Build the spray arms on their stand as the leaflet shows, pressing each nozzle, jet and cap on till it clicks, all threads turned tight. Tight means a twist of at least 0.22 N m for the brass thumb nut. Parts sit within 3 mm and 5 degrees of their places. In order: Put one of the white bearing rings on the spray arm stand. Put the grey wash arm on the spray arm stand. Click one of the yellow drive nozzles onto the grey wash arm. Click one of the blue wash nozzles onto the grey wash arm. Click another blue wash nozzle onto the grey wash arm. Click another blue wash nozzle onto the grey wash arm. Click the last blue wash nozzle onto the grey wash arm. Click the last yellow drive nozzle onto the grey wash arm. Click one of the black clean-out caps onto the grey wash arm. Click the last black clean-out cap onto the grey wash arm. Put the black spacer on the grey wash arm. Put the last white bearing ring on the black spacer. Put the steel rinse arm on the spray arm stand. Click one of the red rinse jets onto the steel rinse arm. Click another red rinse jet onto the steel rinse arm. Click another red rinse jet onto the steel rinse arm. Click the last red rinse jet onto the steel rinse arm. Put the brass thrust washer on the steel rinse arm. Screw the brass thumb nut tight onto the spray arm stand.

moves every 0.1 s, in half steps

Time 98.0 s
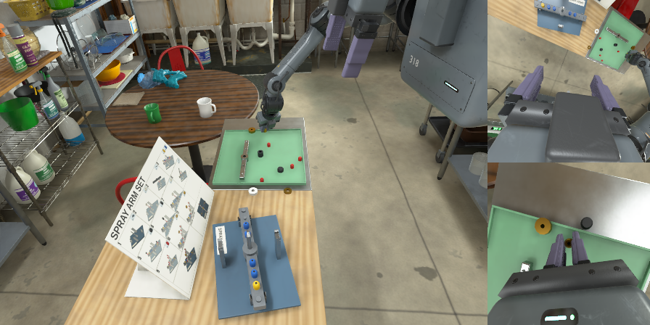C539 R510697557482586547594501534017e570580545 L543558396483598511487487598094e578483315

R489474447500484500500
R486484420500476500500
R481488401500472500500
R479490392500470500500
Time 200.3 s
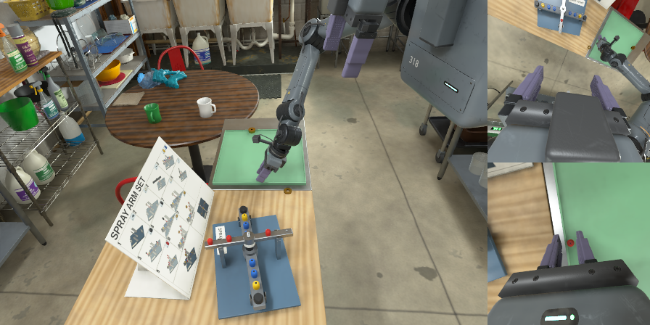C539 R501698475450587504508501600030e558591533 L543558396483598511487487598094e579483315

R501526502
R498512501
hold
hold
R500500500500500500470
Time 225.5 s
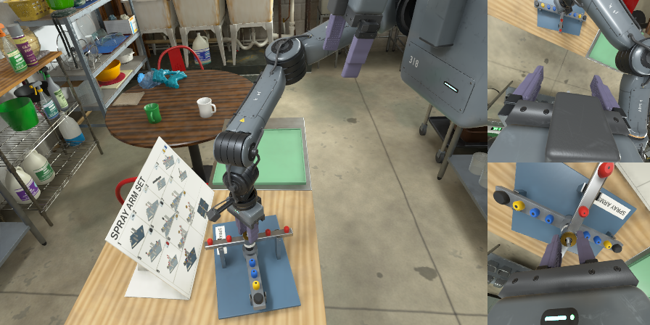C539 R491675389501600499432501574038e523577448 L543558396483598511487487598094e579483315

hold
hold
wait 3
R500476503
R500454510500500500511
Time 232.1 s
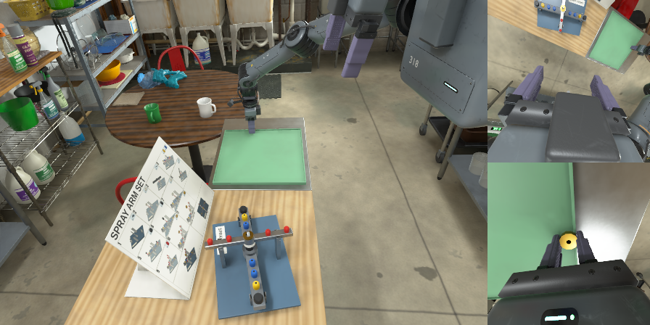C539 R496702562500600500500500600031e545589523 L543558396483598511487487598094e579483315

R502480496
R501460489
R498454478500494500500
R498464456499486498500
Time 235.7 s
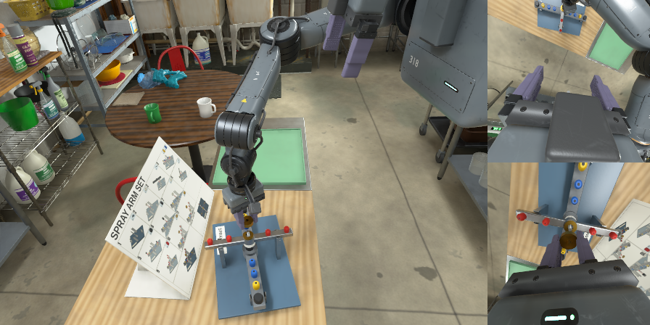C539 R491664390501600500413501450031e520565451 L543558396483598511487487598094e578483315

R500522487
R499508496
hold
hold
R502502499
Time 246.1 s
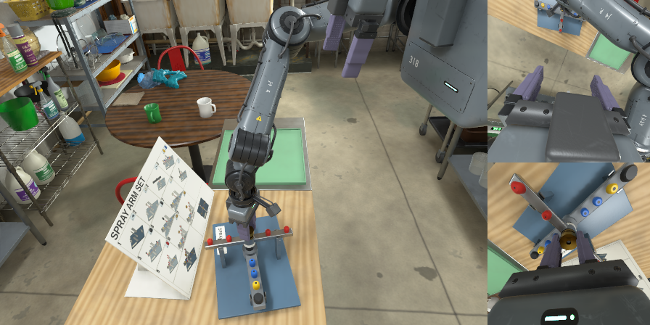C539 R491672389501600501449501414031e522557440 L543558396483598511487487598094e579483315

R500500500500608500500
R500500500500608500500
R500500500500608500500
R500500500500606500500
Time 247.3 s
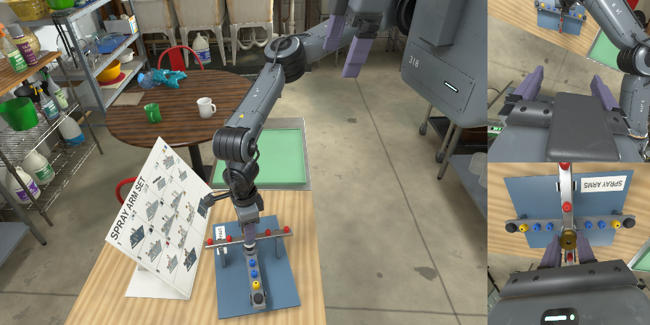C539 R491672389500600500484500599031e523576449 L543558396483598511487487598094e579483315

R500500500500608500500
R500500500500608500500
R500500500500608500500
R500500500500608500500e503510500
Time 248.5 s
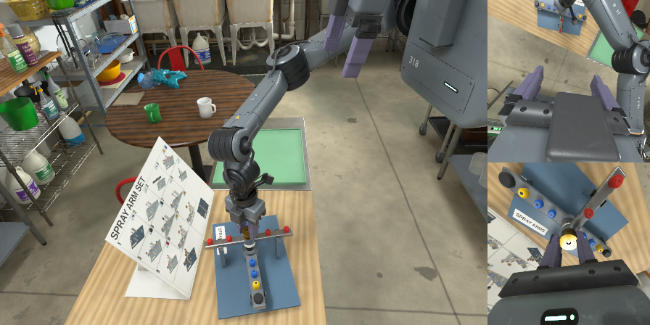C539 R491673389500600501575501434031e525582449 L543558396483598511487487598094e579483315

R500502500500608500500
R500502500500608500500e500498497
R500502500500608500500
R500502500500604500500
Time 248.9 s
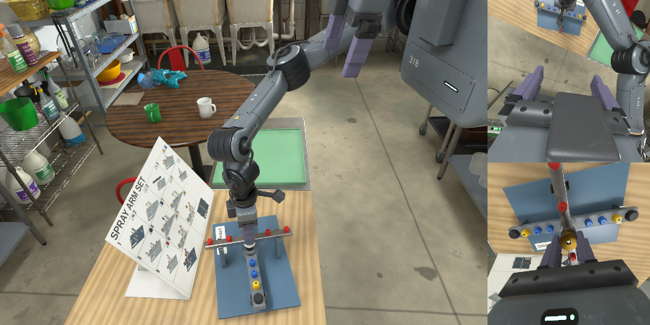C539 R491673389500600501504501400031e525582448 L543558396483598511487487598094e578483315

R500502500500582500500
R500502500500558500500
R500502500500546500500
R500500500500544500500
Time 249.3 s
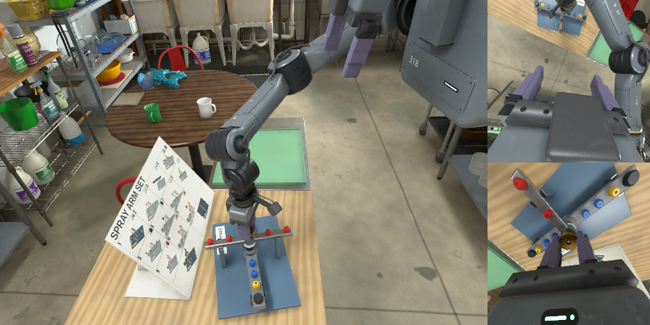C539 R491673389500600501464501407031e526585448 L543558396483598511487487598094e579483315

R500500500500538500500e513528497
R500502500500522500500
hold
hold
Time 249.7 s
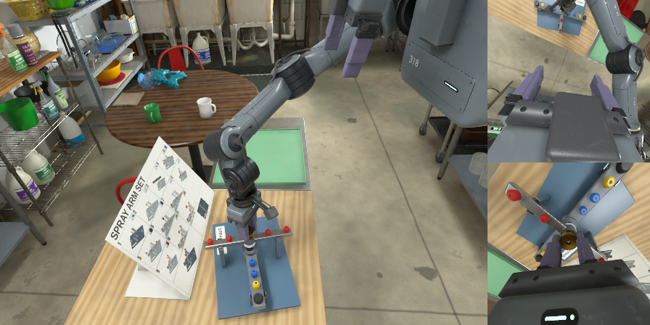C539 R491673389500600501448501415031e528588448 L543558396483598511487487598094e578483315

R500502500499500498510
hold
hold
hold
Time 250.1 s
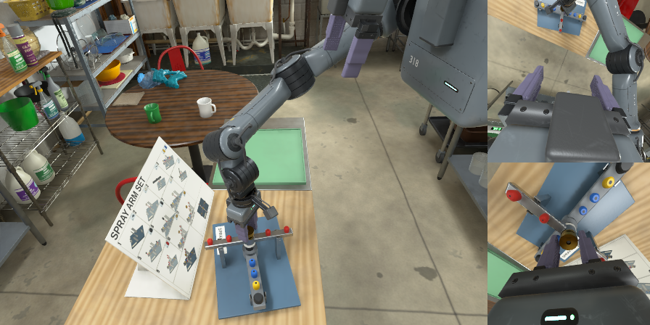C539 R491673389501600500448501415041e528588448 L543558396483598511487487598094e578483315

hold
hold
R500498500500498500500
R500498500500468500500
R500500500500426500500
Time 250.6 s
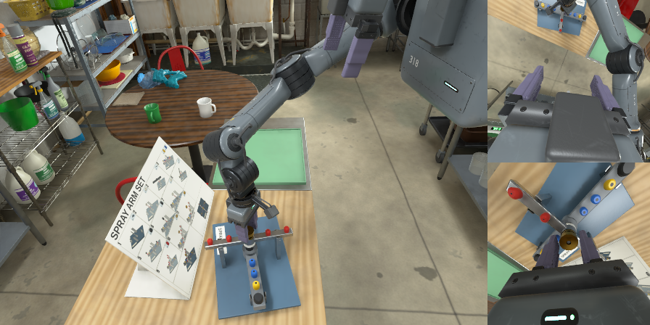C539 R491673389501600500456501410041e528588448 L543558396483598511487487598094e578483315

R500500500500404500500
R500500500500398500500
R500500500500396500500e486466501
R500500500500396500500
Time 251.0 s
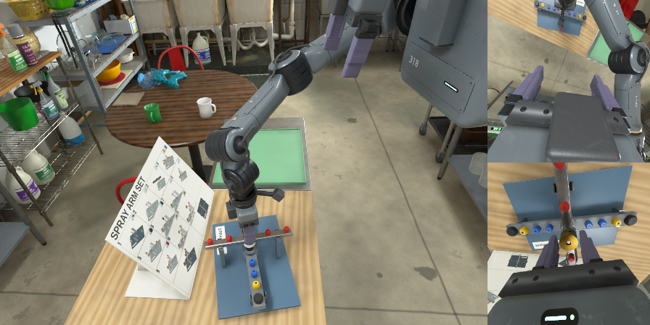C539 R491673388501600501530501405041e526583448 L543558396483598511487487598094e579483315

R498498501500398500500e488470501
R500500500500398500500
R500500500500396500500
R500500500499396498500
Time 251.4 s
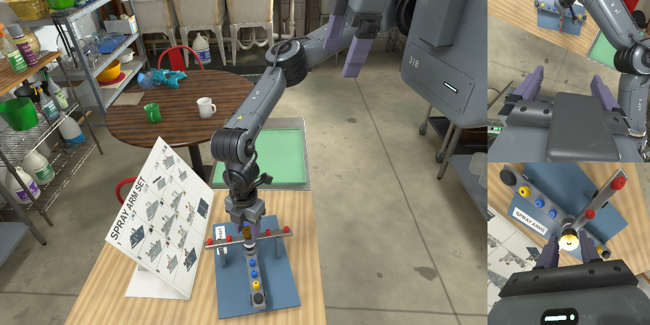C539 R491673389500600501589501454041e524578448 L543558396483598511487487598094e579483315

R500500500499398498500
R499498498498398501500e493472501
R502500499498396501500
R500500500500396500500
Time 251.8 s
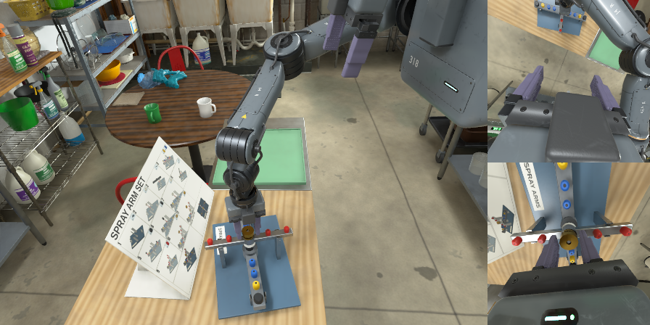C539 R491673389500600500595501531041e522573448 L543558396483598511487487598094e579483315

R500500500500398500500
R500500500500398500500
R500500500500398500500
R500500500500396500500
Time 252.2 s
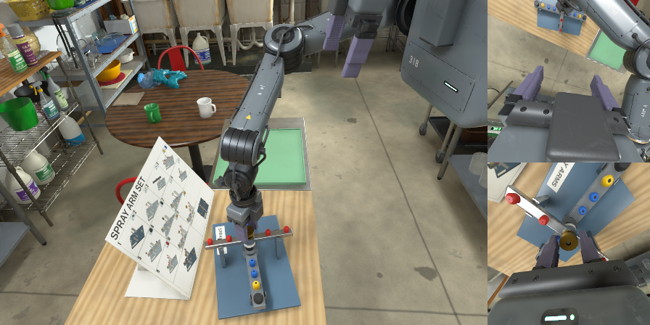C539 R491673389500600500546500589041e522568446 L543558396483598511487487598094e579483315

R500500500498396501500
R500498500498398501500
R500498500500398500500e500482490
R499500498500398500500e502494496
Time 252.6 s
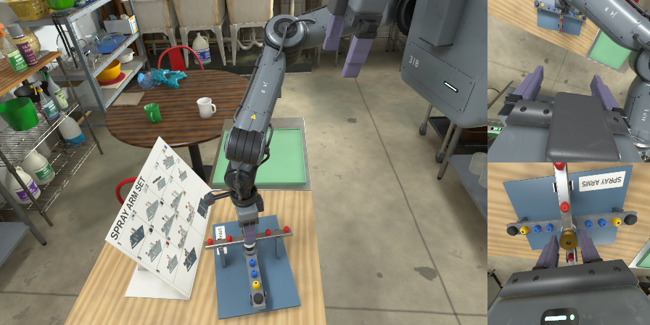C539 R491673389500600499470501595041e521563444 L543558396483598511487487598094e579483315

R500500500500396500500e500500497
R500500500500396500500e502500499
R500500500500398500500e500500497
R500500500500398500500e500502497
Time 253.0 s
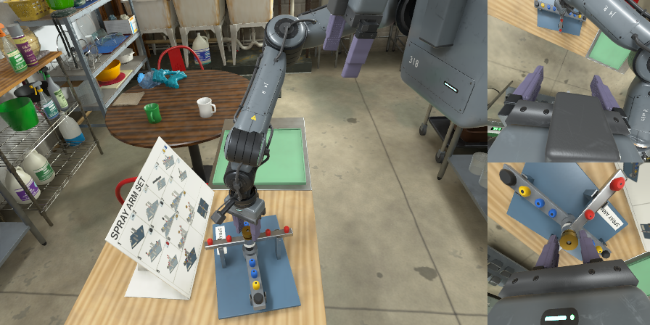C539 R491673388501600500411501546041e521562443 L543558396483598511487487598094e579483315

R500500500500396500500e502500499
R500500500499396498500e502498499
R500500500499396498500e502498499
R498500501500398500500e502502499
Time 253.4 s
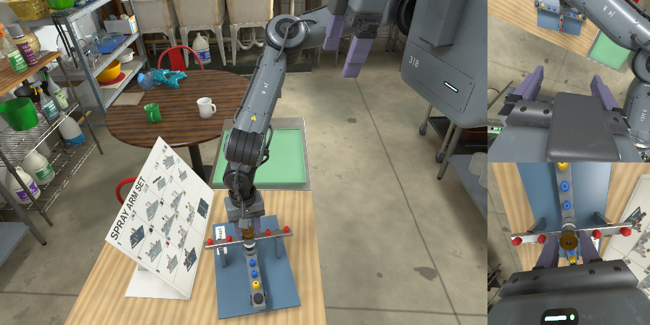C539 R491673388501600500405501470041e522562443 L543558396483598511487487598094e579483315

R501500502500398500500
R501500502500398500500
R500500500500428500500
R499500498500470500500
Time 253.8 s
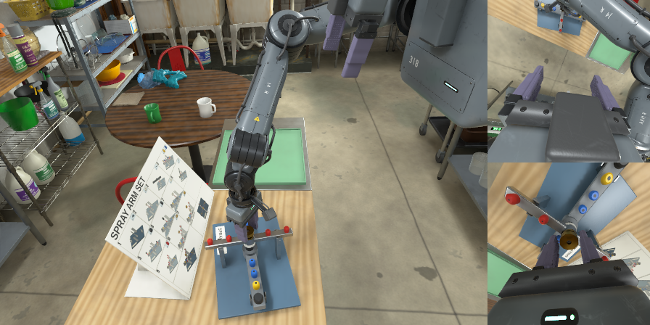C539 R491673389501600501446501416041e522559441 L543558396483598511487487598094e579483315

hold
R500500500500500500485
hold
hold
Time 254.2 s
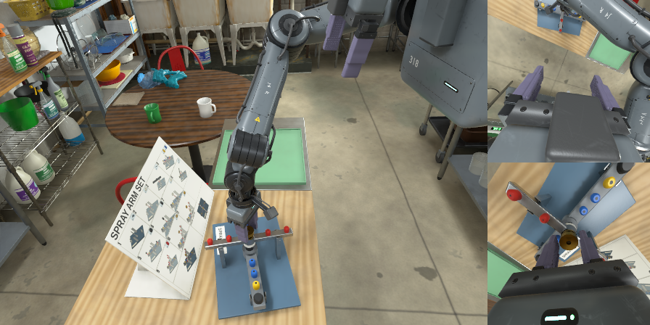C539 R491673389501600501448501414040e522559440 L543558396483598511487487598094e579483315

hold
hold
hold
hold
R500500500500500500493
R500500500500500500504
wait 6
R500500500500544500500
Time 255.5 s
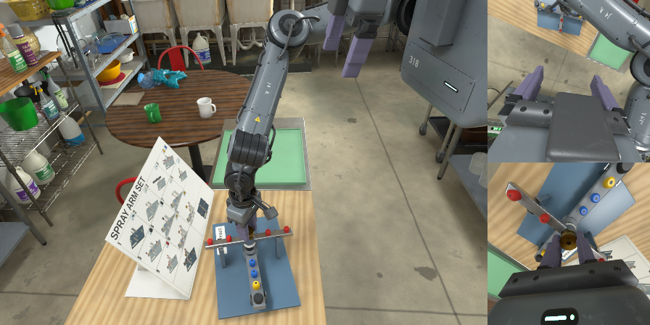C539 R491673389501600501444501417031e522559440 L543558396483598511487487598094e579483315

R500500500500588500500
R500500500500604500500
R500500500500604500500
R500500500500604500500
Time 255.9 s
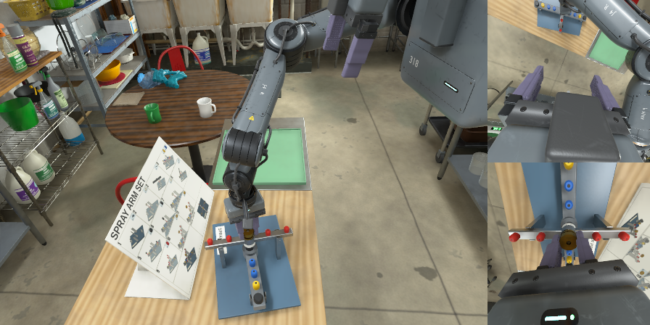C539 R491673389501600500402501480031e522565444 L543558396483598511487487598094e579483315

R500500500500604500500
R500500500500604500500
R500500500500604500500
R500500500500604500500
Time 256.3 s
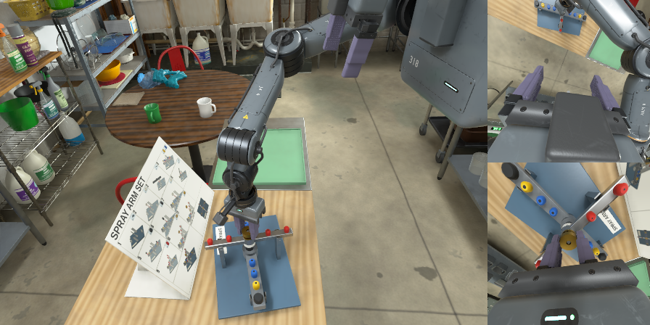C539 R491673389501600499417501556031e522571447 L543558396483598511487487598094e579483315

R500500500500604500500
R500500500500604500500
R500500500500606500500
R500500500500604500500
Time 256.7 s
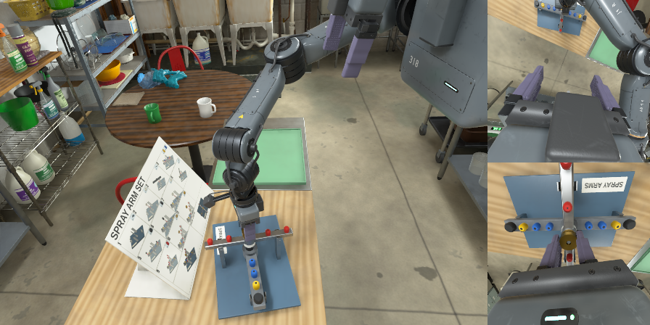C539 R491673389500600499482501598031e523576449 L543558396483598511487487598094e579483315

R500500500500604500500
R500500500500604500500
R500500500499604498500
R500500500499604498500
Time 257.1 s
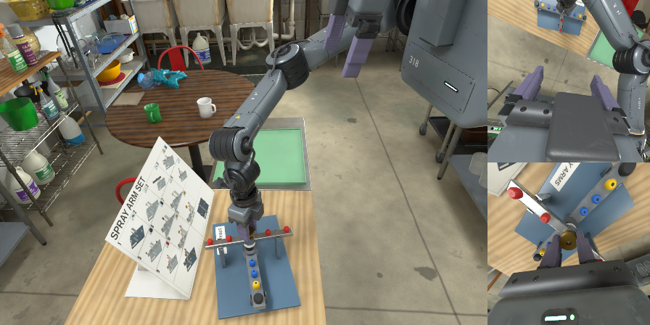C539 R491673389499600500557501582031e524581449 L543558396483598511487487598094e579483315

R500500500500606500500e503506498
R500500500500606500500
R500500500500604500500e500502497
R500500500500604500500e498496497
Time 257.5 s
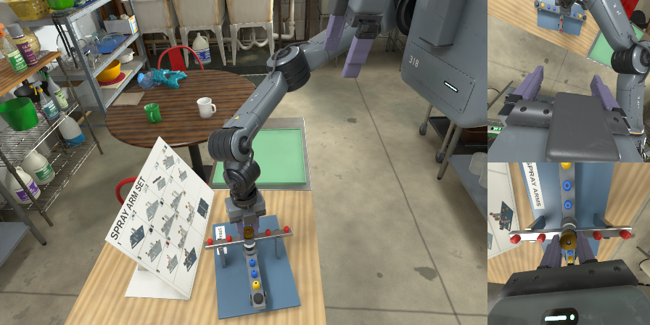C539 R491673389499600500597501526031e525583449 L543558396483598511487487598094e578483315

R498500501500604500500
R500500500500604500500e500498497
R500500500500604500500
R500500500500606500500e500498497
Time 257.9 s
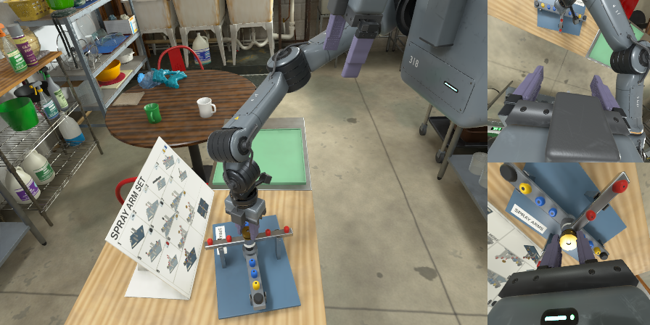C539 R491673389500600501581501441031e525583449 L543558396483598511487487598094e579483315

R500500500500604500500e498494497
R500500500500604500500
R500500500500604500500e504510499
R500500500500604500500
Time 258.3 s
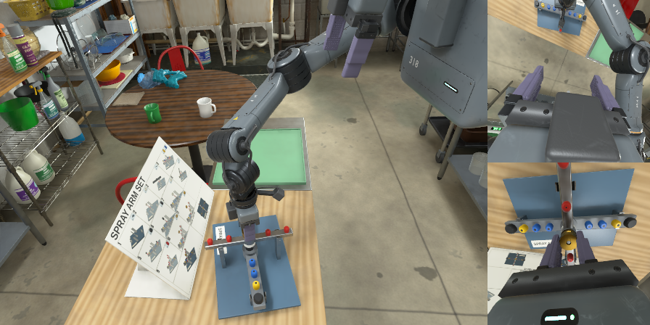C539 R491673389500600501515501401031e526584448 L543558396483598511487487598094e579483315

R500500500500600500500
R500500500500580500500
R500500500500560500500
R500500500500548500500
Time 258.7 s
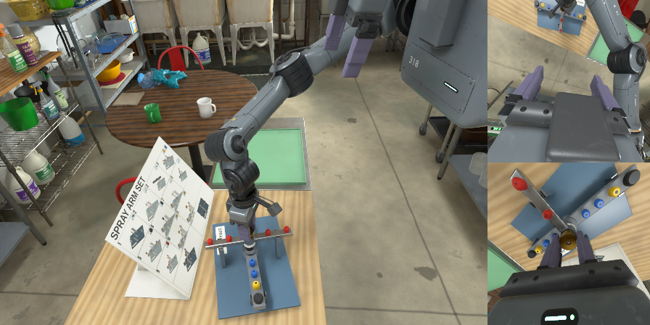C539 R491673389500600501460501408031e527586448 L543558396483598511487487598094e579483315

R499500498500546500500e515526496
R497502500500536500500e521534494
R497502500499516498500
hold
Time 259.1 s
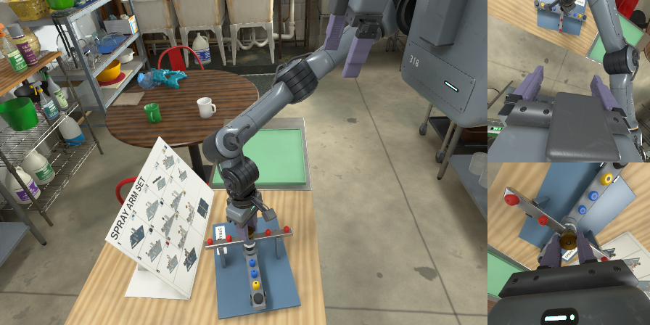C539 R491673389501600500442501418031e530591447 L543558396483598511487487598094e578483315

R497502500500500500500
hold
hold
R497502500500498500510
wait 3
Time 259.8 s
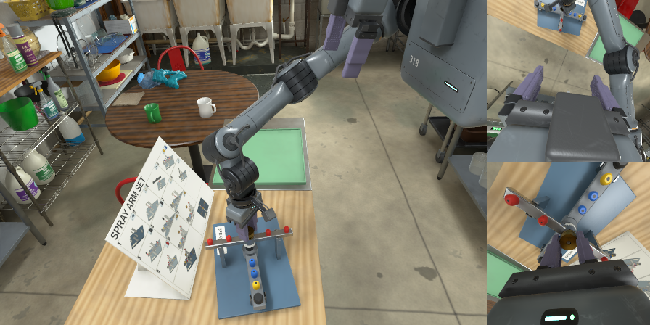C539 R491673389501600500442501419031e530591447 L543558396483598511487487598094e578483315

hold
hold
R503498500500476500500
R503498500500436500500
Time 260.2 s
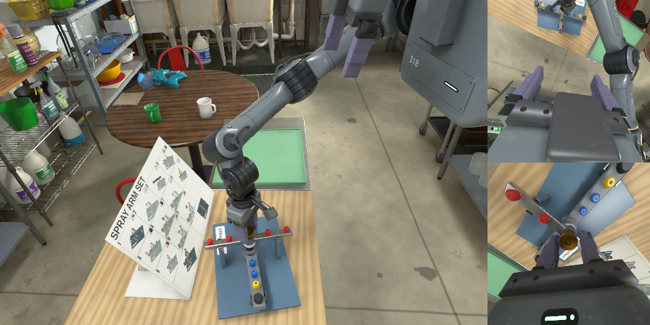C539 R491673388501600500454501411041e529591447 L543558396483598511487487598094e578483315

R501500502500406500500
R498500501500398500500
R500500500500396500500e485472504
R499498498498396501500e475454504
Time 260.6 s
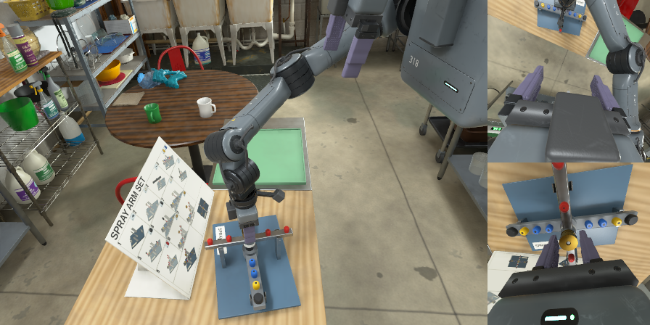C539 R491673388500600501520501402041e527587448 L543558396483598511487487598094e578483315

R498498501500398500500e478452502
R500500503500398500500
R502502499499396498500
R502500499500396500500
